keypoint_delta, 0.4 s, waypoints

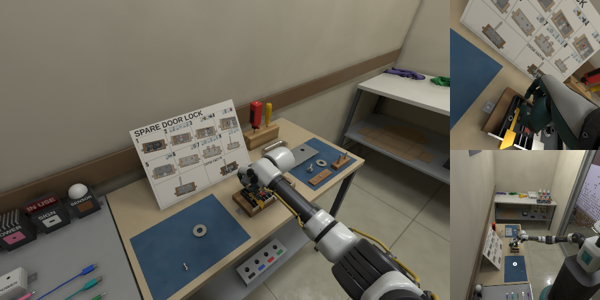R 67 600 544, 0 100 0, -58 0 81, 8, tips 18 30 107, 18 62 108, 7 45 63, -10 43 56, -22 42 51. Base. Camera 1452, -2 61 79, 100 3 0

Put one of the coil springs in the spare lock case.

R499508501493500505503500491t500507497i501494497r500500500l501499501 B500500500
